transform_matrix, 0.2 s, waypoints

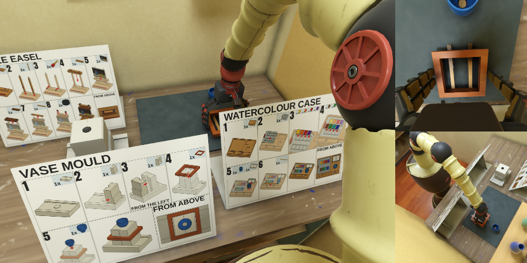R 669 -189 29, 0 0 -100, -10 -100 0, 132. Base. Camera 120 145 674, 61 -26 -75, -35 -94 4
matrix: 0.995 -0.100 0.000 0.669 -0.100 -0.995 0.001 -0.189 0.000 -0.001 -1.000 0.029; gripper: 0.132
base: 0.000 0.000 0.000

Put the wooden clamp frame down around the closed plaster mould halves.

matrix: 0.995 -0.100 0.005 0.669 -0.100 -0.995 0.000 -0.190 0.005 0.000 -1.000 0.022
